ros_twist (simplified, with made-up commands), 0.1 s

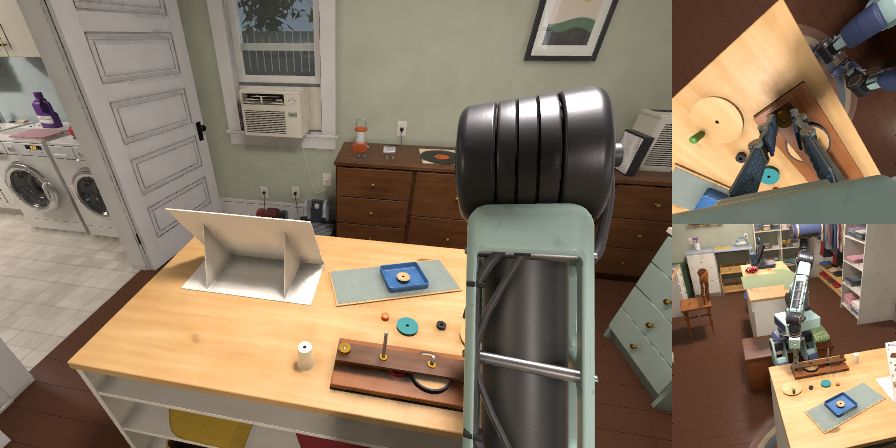R 412 -185 79, 0 1 -100, -84 54 0, 25. Base. Camera 10 132 685, 85 -4 -52, -4 -100 0

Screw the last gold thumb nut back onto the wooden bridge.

twist: {linear: {x: 0.008, y: 0.018, z: -0.005}, angular: {x: 0.04, y: -0.03, z: 0.30}}
gripper: {position: 0.014}
cmd_vel: {linear: {x: 0.000, y: 0.000}, angular: {z: 0.00}}
